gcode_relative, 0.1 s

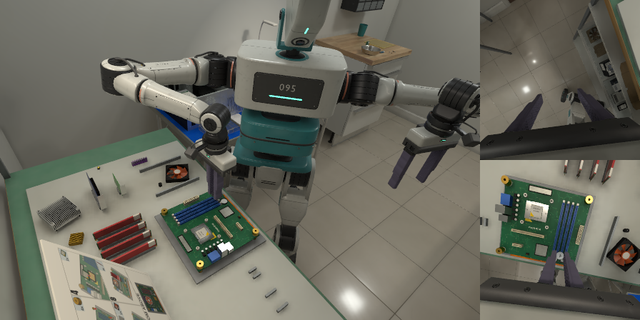R 353 -170 82, 1 1 -100, -65 -76 -1, 18. L 300 368 199, 0 0 -100, 45 -89 0, 90. Base. Camera 949 -44 703, -78 -7 -63, -15 99 7

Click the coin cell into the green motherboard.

T1 G91 G1 X-2.4 Y7.7 Z-5.7 A0.0 B0.2 C-1.1 S0.0
